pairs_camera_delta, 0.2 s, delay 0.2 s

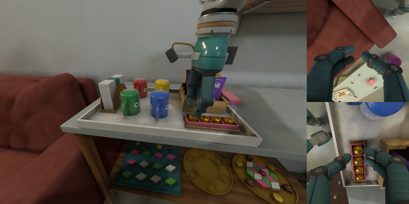R 107 11 256, 0 88 48, 14 -47 87, 24, tips 0 -21 146, 12 19 147, -12 20 147. L -480 -53 71, -1 88 48, 53 41 -74, 13, tips 0 16 146, 12 -14 147, -12 -14 147. Base. Head -18 28. Camera 193, 0 -88 -47

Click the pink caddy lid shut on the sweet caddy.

R: position x=-1 y=-2 z=-1 rotation rx=-0.4 ry=+0.0 rz=-0.1 grip=+1 thumb thumb_x=+0 thumb_y=-2 thumb_z=+0 index index_x=+0 index_y=+2 index_z=+0 middle middle_x=+0 middle_y=+1 middle_z=+0 | L: position x=+0 y=+0 z=+0 grip=+1 thumb thumb_x=+0 thumb_y=+0 thumb_z=+0 index index_x=+0 index_y=+0 index_z=+0 middle middle_x=+0 middle_y=+0 middle_z=+0 | base forward=+0 left=+0 turn_left=+0.0
